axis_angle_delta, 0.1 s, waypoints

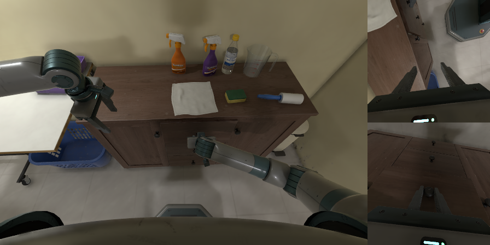R 554 -77 658, 61 3 -80, -4 100 0, 34. L 476 282 941, 14 -1 -99, -99 9 -14, 80. Base. Head 0 56. Camera 125 2 1445, 56 0 -83, 0 -100 0

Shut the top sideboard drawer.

right position: 0.6 0.0 0.0; rotation: 0.23 -0.95 -0.21 0.7; gripper: 0.0
left position: 0.0 0.0 0.0
base: 0.0 0.0 0.0
head: 0.1 -0.2
